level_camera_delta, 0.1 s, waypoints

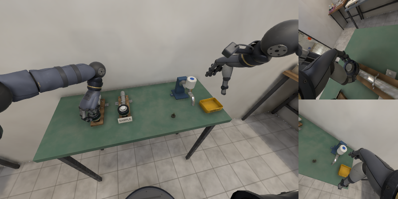R 270 284 372, 0 100 0, -12 0 99, 96, tips 15 -12 123, 21 106 124, 4 106 125, -13 107 122, -28 104 102. L -284 465 351, 1 100 0, 41 0 91, 52, tips 18 -12 124, 24 -80 125, 5 -79 125, -10 -43 56, -22 -42 51. Base. Camera 1387, 0 72 70, 100 0 0

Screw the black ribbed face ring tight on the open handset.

R500500499 L500500500500501500487t499498500i500501500m500501500r500500500l501501500 B500500500
